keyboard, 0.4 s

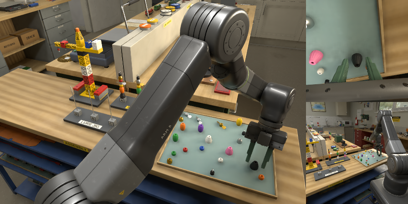R 326 589 485, -19 94 -29, 84 0 -55, 38. Base. Camera 624, -2 58 82, 100 3 0

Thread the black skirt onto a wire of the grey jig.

> f9
